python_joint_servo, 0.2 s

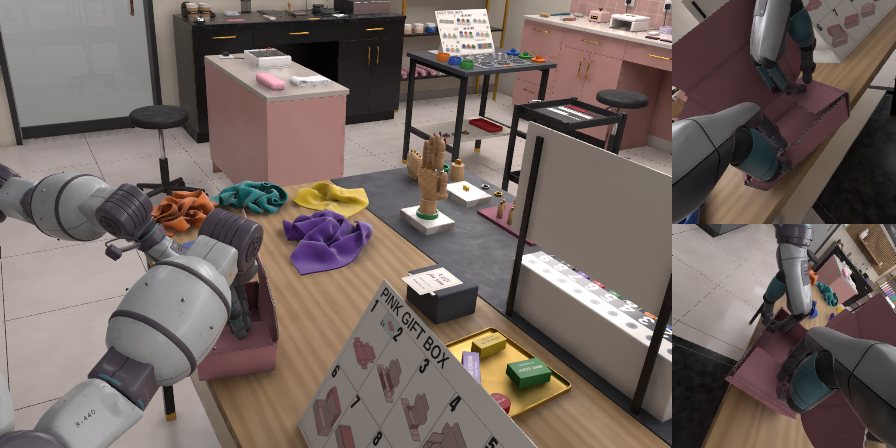R joints 22 32 -27 116 50 -82 -42, 519 -123 94, 13 -16 -98, 22 97 -13, 5, tips 22 48 150, 30 71 152, 6 76 153. L joints 22 35 -51 123 12 -72 37, 465 25 51, 0 0 -100, -91 42 -1, 0, tips 23 -51 152, 29 -70 152, 5 -65 153. Torso joints 566. Base. Camera 223 -1066 794, 42 80 -44, 89 -45 3
right.servo_j([0.380, 0.555, -0.474, 2.019, 0.869, -1.431, -0.725])
right.gripper.move(0.005)
right.move_thumb(0.022, 0.048, 0.150)
right.move_index(0.030, 0.071, 0.152)
right.move_middle(0.006, 0.076, 0.153)
left.servo_j([0.392, 0.608, -0.893, 2.151, 0.217, -1.252, 0.640])
left.gripper.move(0.000)
left.move_thumb(0.023, -0.051, 0.152)
left.move_index(0.029, -0.070, 0.152)
left.move_middle(0.005, -0.065, 0.153)
torso.move(0.566)
base.move(0.000, 0.000, 0.000)

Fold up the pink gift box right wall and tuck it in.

right.servo_j([0.317, 0.579, -0.405, 2.007, 0.971, -1.322, -0.811])
right.gripper.move(0.026)
right.move_thumb(0.021, 0.036, 0.153)
right.move_index(0.030, 0.081, 0.155)
right.move_middle(0.006, 0.080, 0.154)
left.servo_j([0.391, 0.603, -0.899, 2.136, 0.214, -1.244, 0.637])
left.move_thumb(0.026, -0.085, 0.136)
left.move_index(0.029, -0.054, 0.146)
left.move_middle(0.006, -0.056, 0.148)
torso.move(0.564)
